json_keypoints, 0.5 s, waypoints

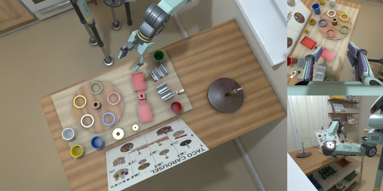R 571 -165 222, 5 -58 -81, -100 -7 -1, 74. Base. Camera 849 -309 1120, -13 11 -99, 62 78 0
{"arm": {"points": [565.8, -95.4, 319.7, 618.6, -161.5, 222.3, 524.3, -168.1, 221.6]}, "base": [0.0, 0.0, 0.000]}

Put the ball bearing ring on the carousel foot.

{"arm": {"points": [637.8, -242.9, 256.0, 718.4, -275.9, 161.0, 643.8, -333.1, 164.1]}, "base": [-0.1, -0.3, 0.000]}
